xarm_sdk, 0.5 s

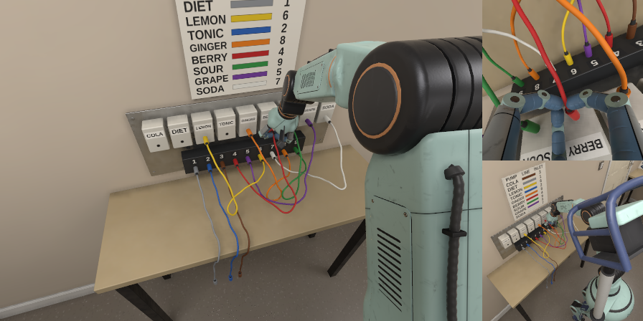R 613 -92 1039, 43 0 -90, 73 58 35, 6, tips 0 -8 131, 10 8 130, -12 -1 130. Base. Camera 54 187 1515, 69 -20 -70, -28 -96 0
arm.set_servo_cartesian([612.6, -92.1, 1039.5, 158.6, 14.5, 122.9])
arm.set_gripper_position(38)
arm.move_thumb(0.0, -8.1, 131.1)
arm.move_index(10.5, 7.7, 130.5)
arm.move_middle(-12.5, -0.9, 129.9)
base.move(0.0, 0.0, 0.0)

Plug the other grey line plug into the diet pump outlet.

arm.set_servo_cartesian([557.0, -85.1, 1060.3, 158.6, 13.7, 122.2])
arm.set_gripper_position(179)
arm.move_thumb(0.0, -23.1, 133.0)
arm.move_index(19.6, 11.4, 132.7)
arm.move_middle(-19.9, 11.0, 132.9)
base.move(-0.5, 0.0, 0.0)
